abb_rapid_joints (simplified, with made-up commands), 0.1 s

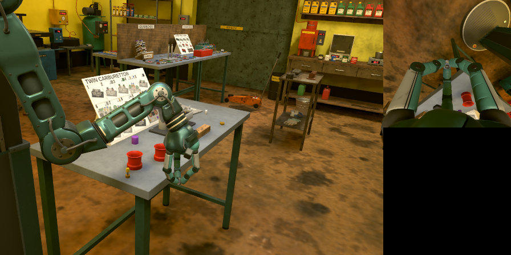R joints -61 10 109 -27 -89 -141, 316 315 107, 0 0 -100, -97 -26 0, 10, tips 0 -13 152, 11 7 153, -12 7 152. Torso joints 816. Base. Camera 722 -326 545, -48 81 -35, 85 53 7
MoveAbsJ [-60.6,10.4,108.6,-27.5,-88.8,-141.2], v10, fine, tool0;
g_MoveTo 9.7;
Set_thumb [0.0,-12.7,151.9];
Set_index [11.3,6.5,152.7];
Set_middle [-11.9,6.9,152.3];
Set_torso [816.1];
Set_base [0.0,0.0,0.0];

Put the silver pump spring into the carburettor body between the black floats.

MoveAbsJ [-60.7,10.6,108.3,-27.5,-88.8,-141.2], v200, fine, tool0;
g_MoveTo 0.0;
Set_thumb [0.0,-4.5,148.2];
Set_index [0.0,-0.1,146.4];
Set_middle [-0.8,0.4,146.0];
Set_base [51.6,1.6,3.8];
